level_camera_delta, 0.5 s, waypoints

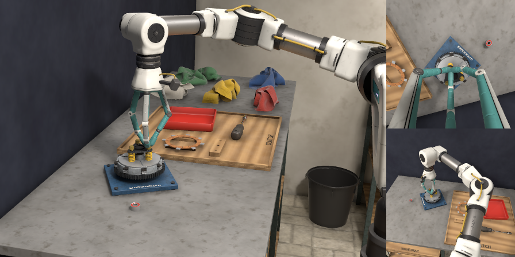R -104 501 1282, 0 100 0, -89 0 -46, 0, tips 0 -6 198, 4 4 198, -5 4 198. Base. Camera 609, 1 34 94, 100 -2 0

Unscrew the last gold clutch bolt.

R501496500500560499514t500492502i508503501m494503502 B500500500
